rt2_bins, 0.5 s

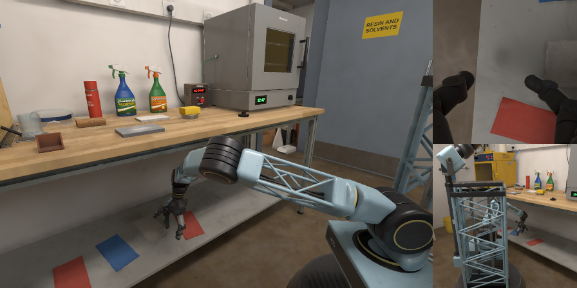R 817 -305 323, 17 14 -97, 76 -65 4, 73, tips 0 -57 176, 30 124 157, 0 39 178, -30 125 157. Camera 494 541 1053, 11 -95 -30, -99 -11 0

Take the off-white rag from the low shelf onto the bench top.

0 181 90 102 138 129 98 186 128 140 128 128 128 128 128 121 128 128 128 128
